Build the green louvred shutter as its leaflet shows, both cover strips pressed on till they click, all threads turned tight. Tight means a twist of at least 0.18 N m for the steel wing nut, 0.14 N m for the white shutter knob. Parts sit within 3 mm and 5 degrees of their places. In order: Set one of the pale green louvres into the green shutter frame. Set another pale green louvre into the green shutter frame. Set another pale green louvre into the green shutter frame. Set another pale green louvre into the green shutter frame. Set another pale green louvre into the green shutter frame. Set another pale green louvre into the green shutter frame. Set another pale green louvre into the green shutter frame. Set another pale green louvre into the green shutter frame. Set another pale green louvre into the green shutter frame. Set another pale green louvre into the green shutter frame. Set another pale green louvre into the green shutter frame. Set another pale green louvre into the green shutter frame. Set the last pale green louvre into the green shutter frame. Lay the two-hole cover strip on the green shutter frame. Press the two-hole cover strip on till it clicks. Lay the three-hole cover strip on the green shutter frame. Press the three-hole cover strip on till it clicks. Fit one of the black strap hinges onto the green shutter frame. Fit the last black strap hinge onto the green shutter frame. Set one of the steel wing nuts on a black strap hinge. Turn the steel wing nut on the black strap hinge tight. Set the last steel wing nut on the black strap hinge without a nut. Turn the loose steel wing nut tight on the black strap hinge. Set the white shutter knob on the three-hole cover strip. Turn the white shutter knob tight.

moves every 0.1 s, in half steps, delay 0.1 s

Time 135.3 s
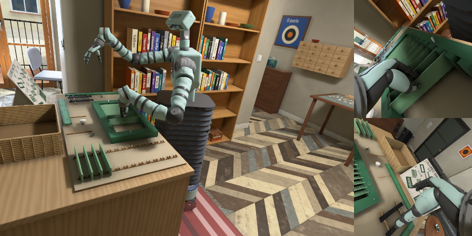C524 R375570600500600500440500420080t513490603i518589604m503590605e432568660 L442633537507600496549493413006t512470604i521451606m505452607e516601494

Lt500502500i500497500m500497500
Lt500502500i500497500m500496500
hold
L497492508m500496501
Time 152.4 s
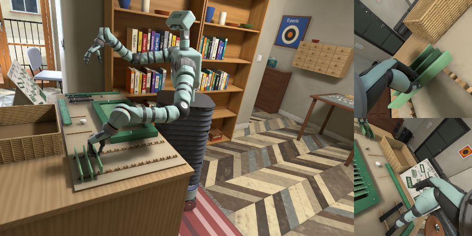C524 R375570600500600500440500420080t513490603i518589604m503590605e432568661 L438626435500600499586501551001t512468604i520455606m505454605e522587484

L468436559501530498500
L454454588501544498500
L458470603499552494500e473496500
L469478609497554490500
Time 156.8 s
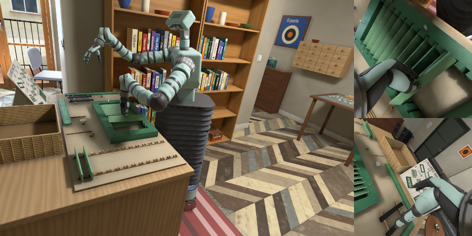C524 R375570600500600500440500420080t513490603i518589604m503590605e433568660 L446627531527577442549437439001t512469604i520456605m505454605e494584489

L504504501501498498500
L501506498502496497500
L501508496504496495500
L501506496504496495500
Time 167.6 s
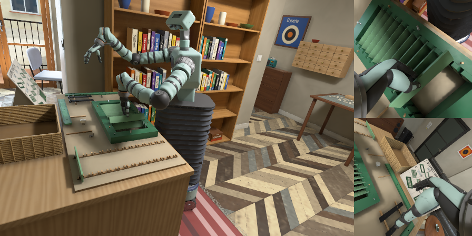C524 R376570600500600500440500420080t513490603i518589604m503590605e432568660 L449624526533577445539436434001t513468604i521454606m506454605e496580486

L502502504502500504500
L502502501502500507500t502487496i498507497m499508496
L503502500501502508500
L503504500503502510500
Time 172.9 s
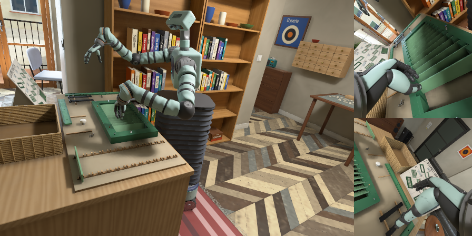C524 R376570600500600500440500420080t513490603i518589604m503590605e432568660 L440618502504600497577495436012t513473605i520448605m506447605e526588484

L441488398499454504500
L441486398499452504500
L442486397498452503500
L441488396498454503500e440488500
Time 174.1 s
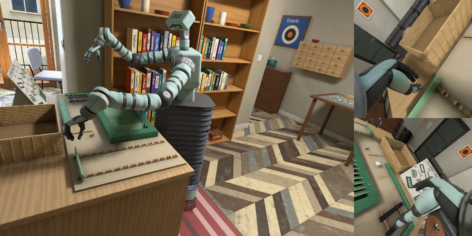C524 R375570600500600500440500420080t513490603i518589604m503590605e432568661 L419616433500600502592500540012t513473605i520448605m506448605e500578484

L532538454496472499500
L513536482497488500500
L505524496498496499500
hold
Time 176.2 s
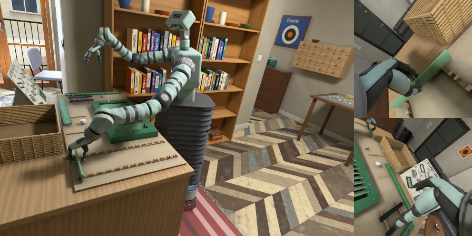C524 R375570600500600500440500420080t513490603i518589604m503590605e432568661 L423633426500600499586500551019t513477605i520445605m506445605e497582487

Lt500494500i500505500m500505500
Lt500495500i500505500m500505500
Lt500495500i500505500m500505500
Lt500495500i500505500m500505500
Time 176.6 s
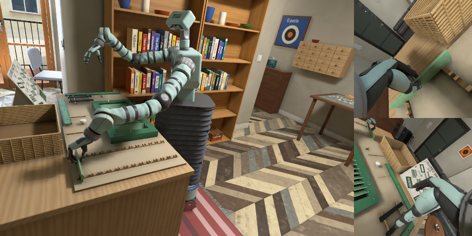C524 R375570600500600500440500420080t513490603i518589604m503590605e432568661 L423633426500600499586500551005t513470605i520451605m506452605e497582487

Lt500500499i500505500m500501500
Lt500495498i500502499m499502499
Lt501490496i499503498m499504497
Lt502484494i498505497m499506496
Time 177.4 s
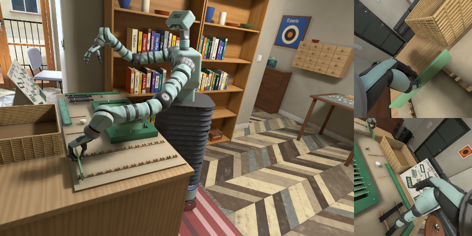C524 R375570600500600500440500420080t513490603i518589604m503590605e432568661 L423627426500600499586500551001t513467604i520453605m506453605e500580485

L474432551502526501500
L457448580501542498500
L459464599501550496500
L474476608499552492500
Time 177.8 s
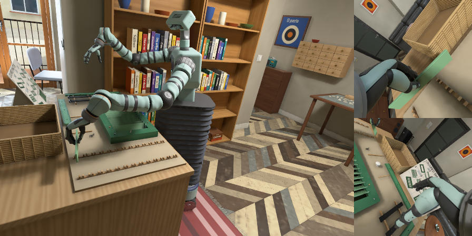C524 R376570600500600500440500420080t513490603i518589604m503590605e432568661 L416614439501600499596500529001t513467604i520454606m505454605e499579484

L501486608495552486500
L530498607493550480500
L548506606491548476500
L555510606490546473500
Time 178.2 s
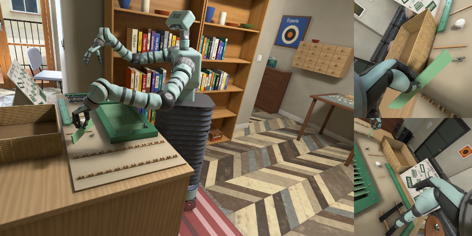C524 R375570600500600500440500420080t513490603i518589604m503590605e432568661 L418612463512599491599488492001t513467604i520454606m505454605e506580483

L558514606490546473500
L561516606492546471500
L561516606490544470500
L561514605489544472500
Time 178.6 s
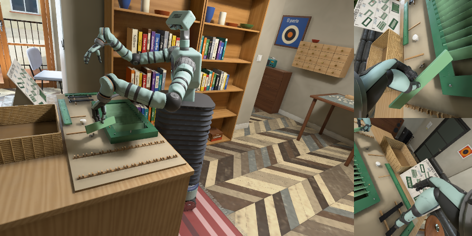C524 R375570600500600500440500420080t513490603i518589604m503590605e432568661 L431615485526593475586466462001t513467604i520454606m505454605e511577481

L561514605489546472500e487486498
L563514607490546470500e474490501
L561516603489542472500e465492504
L557518595490540473500e457496508
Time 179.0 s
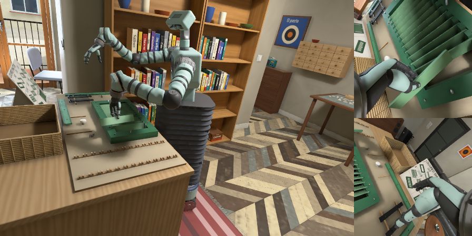C524 R376570600500600500440500420080t513490603i518589604m503590605e432568660 L445617507532584456559446441001t513467604i520454606m505454605e507575481

L543524572493532480500
L524532541497518488500
L510530517
hold
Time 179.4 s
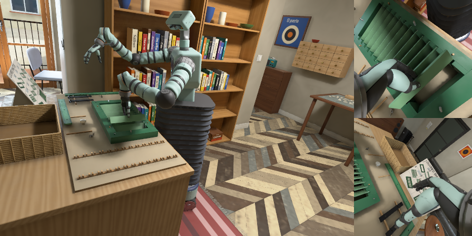C524 R375570600500600500440500420080t513490603i518589604m503590605e432568660 L452623520533577445540436434001t513467604i520454606m505454605e503578483

L503504502
hold
hold
L502502501503502502500
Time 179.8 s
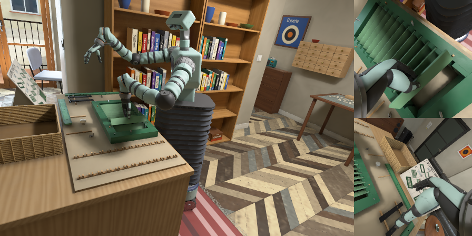C524 R376570600500600500440500420080t513490603i518589604m503590605e432568660 L453624520533577445540436434001t513467604i520454606m505454605e503579483

L503502500505504506500
L504504498504504508500t501488496i498507497
L504504501504502508500
L504504501505502506500
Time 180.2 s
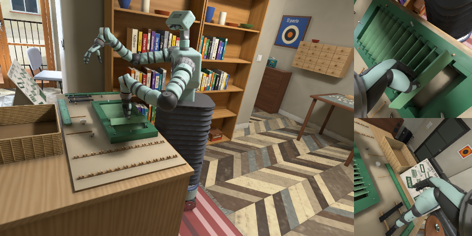C524 R376570600500600500440500420080t513490603i518589604m503590605e432568660 L453624519528580447541440431001t512468604i520454605m505454605e507580483

L503504500504502505500
L504506498502502504500
L505508496
L505510496
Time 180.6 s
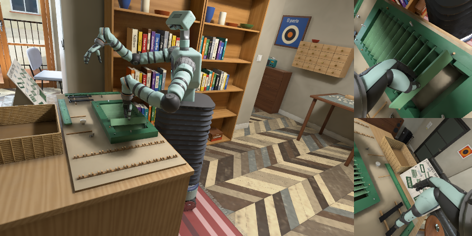C524 R375570600500600500440500420080t513490603i518589604m503590605e432568660 L453625519525583449542444429001t512468604i520454605m505454605e510581483

L505508496
L507506500
L508504503
L504504501501498498500
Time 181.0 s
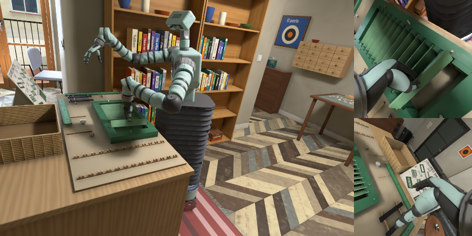C524 R375570600500600500440500420080t513490603i518589604m503590605e432568660 L454627518524583449542444429001t512468604i520454605m505454605e511582482

L502504497502496497500
L501506496502496494500
L501508496502494494500
Le496504502
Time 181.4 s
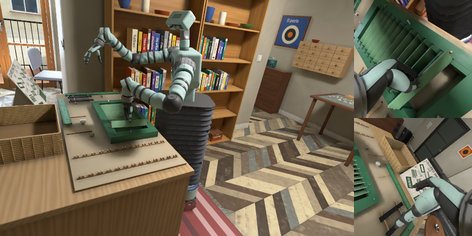C524 R376570600500600500440500420080t513490603i518589604m503590605e432568660 L454628517529582451542443429001t512468604i520454605m505454605e511582482

L502502501
hold
hold
L504502498512500507500
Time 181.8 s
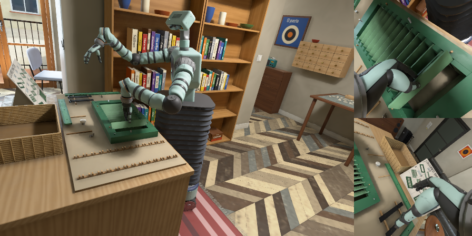C524 R376570600500600500440500420080t513490603i518589604m503590605e432568660 L454628517530582452543443429001t512468604i520454605m505454605e511583483

L505504494523498512500
L507508490526498515500
L510512490526500515500
L510514490525500516500
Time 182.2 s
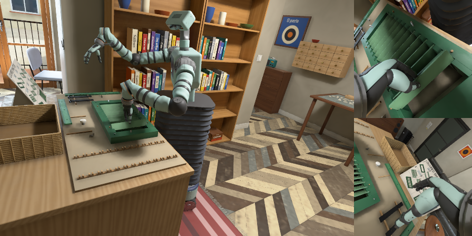C524 R376570600500600500440500420080t513490603i518589604m503590605e432568660 L455629516522592467548460422001t512468604i520454605m505454605e523586483

L508514489527500518500e553532520
L508514489525500516500
L510514490524500515500
L508514493519500512500
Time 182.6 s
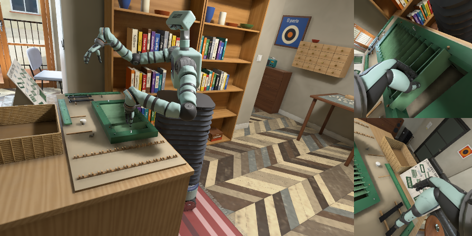C524 R376570600500600500440500420080t513490603i518589604m503590605e432568660 L456632513511598486551482416002t512468604i520453605m505453606e534593488

L505512494514498508500
L504508498508500506500
L502506501503500502500t501489496i498510496
hold
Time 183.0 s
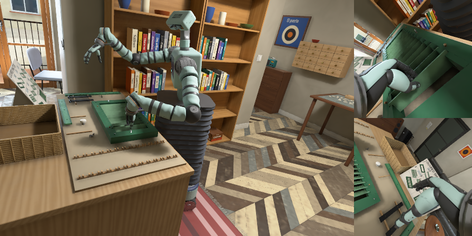C524 R376570600500600500440500420080t513490603i518589604m503590605e432568660 L457633512505600494552493415002t512467604i520452606m505453606e537595490

L500504503
Lt501492498i499507497m500507497
Lt500497499i500503499m500502499
Lt500501500i500499500m500499500
Lt500501500i499499500
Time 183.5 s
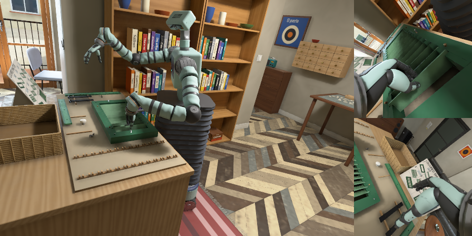C524 R376570600500600500440500420080t513490603i518589604m503590605e432568660 L457633512505600495552493415003t512468604i521452606m506452606e537595490

Lt500502500i499498500m500498500
Lt500502500i500498500m500498500
Lt500502500i500497500m500497500
Li500498500m499496500
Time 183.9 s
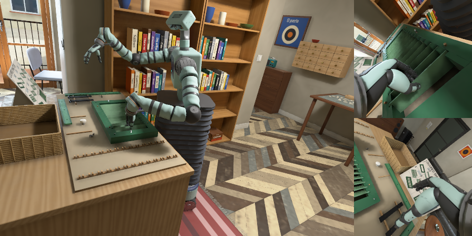C524 R376570600500600500440500420080t513490603i518589604m503590605e432568660 L457633512505600495552493415008t512471604i520449606m505451606e537595490

Lt500501500
Lm500495500
L499500504
L496484512t500499500m500494501
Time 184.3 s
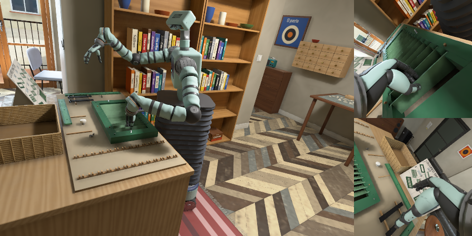C524 R376570600500600500440500420080t513490603i518589604m503590605e432568660 L457633512505600495552493415010t512472604i520448606m505450605e537595490

L491466518
L486446512499498502500
L481432498499492502500t501501500m500501500e475462474
L453440482500476503500i500501499m501503499e460472480
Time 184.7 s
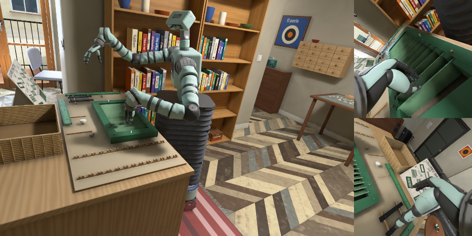C524 R375570600500600500440500420080t513490603i518589604m503590605e432568660 L454623514505600494554493416012t512471604i520448606m505445606e533589486

L426458469502460504500e445482486
L412468464502452504500e439488492
L409470465502452504500t500501500m500501500e436488495
L409468465501452506500e435486497
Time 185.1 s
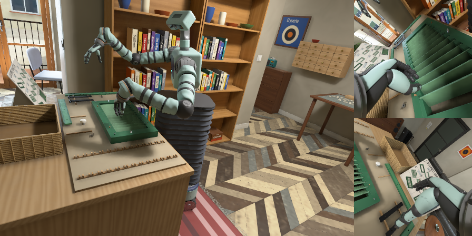C524 R375570600500600500440500420080t513490603i518589604m503590605e432568660 L437614507504600497577495436012t513472604i520449605m506448605e520586484

L412466464501452506500e434488501
L420470467501456506500
L429474472500462507500
L446482479498470506500
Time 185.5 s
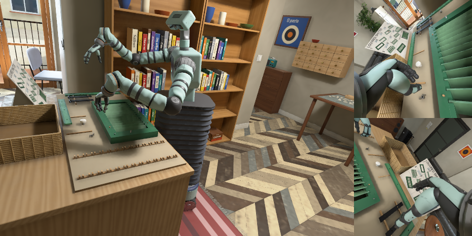C524 R375570600500600500440500420080t513490603i518589604m503590605e432568660 L418607500502600500594498465012t512473604i520449605m506448605e507583484

L467488488499480504500
L484494495499490502500
L497500500
hold
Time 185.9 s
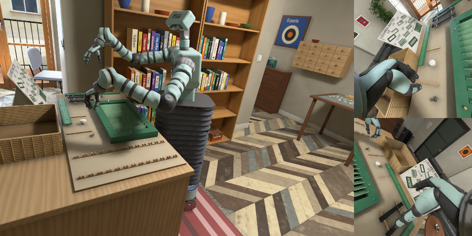C524 R375570600500600500440500420080t513490603i518589604m503590605e432568661 L411604497501600500597499477012t512473604i520449605m506448605e503582485

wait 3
Ri501500500m501500500
Ri502500500
Rm502500500
hold
hold
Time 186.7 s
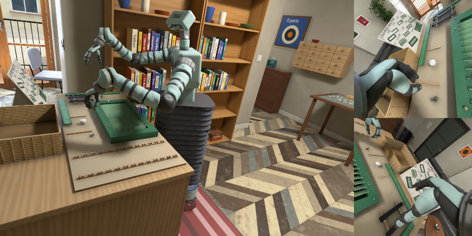C524 R375570600500600500440500420080t513490603i520589604m506590605e432568661 L411604497500600500597499477012t512473604i520449605m506448605e503583485

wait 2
B500501501
B500505509
B501511523
B501519538
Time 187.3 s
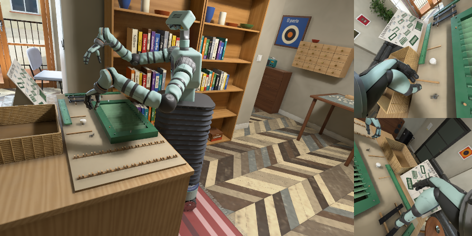C524 R376570593500600500442500418080t513490603i520589604m506590605e431568655 L415604492501600499598499481012t512473604i520449605m506448605e508583481

B501526551
B501531561
B501534566
B501534567
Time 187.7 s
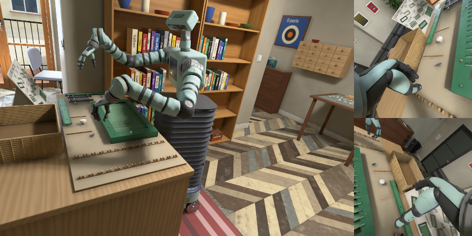C524 R384570552500600500458500409080t513490603i520589604m506590605e427568623 L441605459501600500600499499012t512473604i520449605m506448605e533583467

B501532563
B501528555
B501522543
B501514529
